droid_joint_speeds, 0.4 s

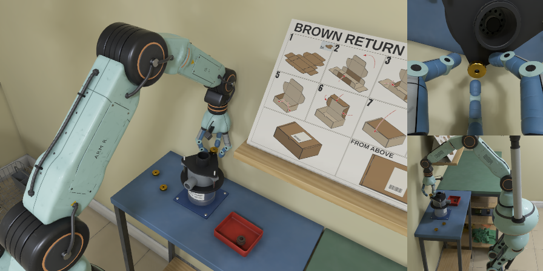R joints 1 30 88 0 55 -79, 540 -9 177, 0 -1 -100, 21 98 -1, 44, tips 0 -30 147, 26 15 147, -26 16 147. Torso joints 291. Base. Camera -158 -442 834, 66 46 -59, 59 -81 4

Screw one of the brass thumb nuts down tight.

[0.01, -0.08, 0.12, 0.07, -0.18, -0.27, 0.69, 0.000, 0.000, 0.000, 0.000, 0.000, 0.000, 0.000, 0.000, 0.000, 0.000, 0.000, 0.000, 0.000]
